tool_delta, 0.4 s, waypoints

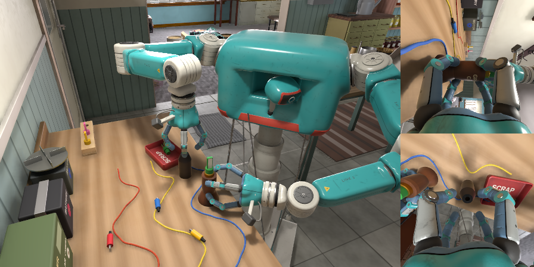R -41 417 599, 0 100 -1, -3 1 100, 54, tips 0 -34 123, 34 0 123, 0 33 123, -34 0 122. L 33 467 500, -95 7 31, -27 -69 -67, 44, tips 0 29 122, 28 0 123, 0 -28 123, -32 0 122. Base. Camera 521, 0 53 85, 100 -1 0

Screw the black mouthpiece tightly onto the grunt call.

R500501557501500500502t500499501i501500501m500501501r499500501 L502499500500500500485t501470484i456492468m508546462r541490475
